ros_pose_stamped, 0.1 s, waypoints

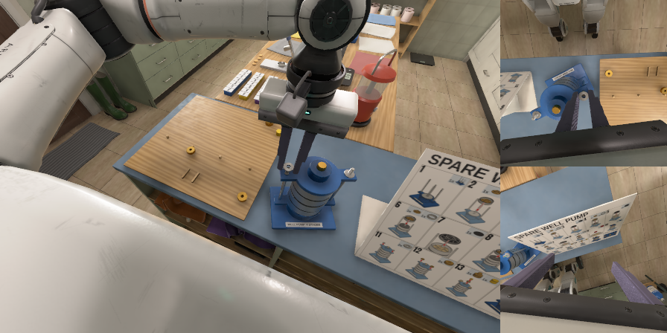R 361 -400 1201, 0 0 -100, -48 -88 0, 128. L 385 45 1039, 0 0 -100, -6 100 0, 21. Base. Head 23 54. Camera 137 28 1360, 54 23 -81, 39 -92 0
right_pose: {position: {x: 0.3610, y: -0.3995, z: 1.2010}, orientation: {x: -0.969, y: 0.247, z: 0.001, w: 0.000}}
right_gripper: {position: 0.1280}
left_pose: {position: {x: 0.3848, y: 0.0451, z: 1.0390}, orientation: {x: -0.032, y: 0.999, z: 0.000, w: 0.001}}
left_gripper: {position: 0.0208}
base: {forward: 0.0000, left: 0.0000, turn_left: 0.000}
head: {pan: 0.398, tilt: 0.950}

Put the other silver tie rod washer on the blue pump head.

right_pose: {position: {x: 0.3612, y: -0.3992, z: 1.2010}, orientation: {x: -0.970, y: 0.243, z: 0.000, w: 0.000}}
left_pose: {position: {x: 0.3854, y: 0.0452, z: 1.0342}, orientation: {x: -0.032, y: 0.999, z: 0.000, w: 0.000}}
left_gripper: {position: 0.0120}
head: {pan: 0.383, tilt: 0.933}
